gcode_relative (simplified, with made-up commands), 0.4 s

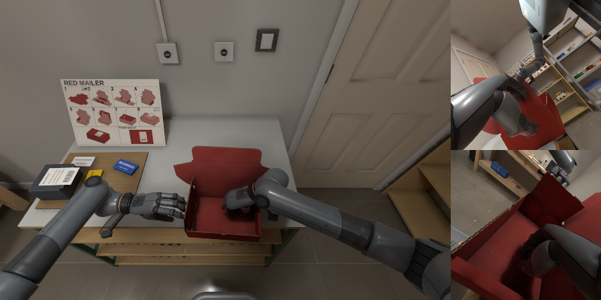R 414 -39 819, 0 -1 -100, 7 100 -1, 14, tips 17 32 124, 25 63 125, 6 63 124, -14 62 121. L 372 158 900, -4 -76 -64, 3 64 -76, 56, tips 17 -10 124, 27 -82 125, 6 -83 125, -16 -83 121. Base. Head 0 50. Camera 124 0 1516, 65 0 -76, 0 -100 0

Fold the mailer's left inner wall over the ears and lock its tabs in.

T1 G91 G1 X0.0 Y0.0 Z0.0 A0.0 B0.0 C0.0 S16.6
T2 G91 G1 X2.3 Y0.0 Z-1.0 A0.0 B0.0 C0.0 S56.2
T2 M100 (index) 0.0 -1.1 0.0
